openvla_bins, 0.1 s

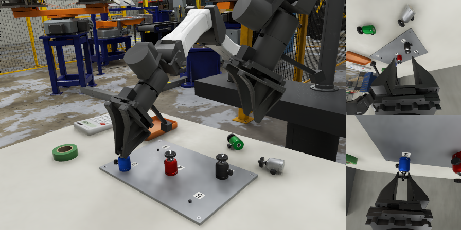R -112 82 674, -50 80 -33, 74 20 -64, 24. L 169 -3 627, -44 88 20, 25 33 -91, 44. Camera 354, -5 -94 -34

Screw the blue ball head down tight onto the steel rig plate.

128 128 128 127 131 129 141 128 128 128 128 128 128 149
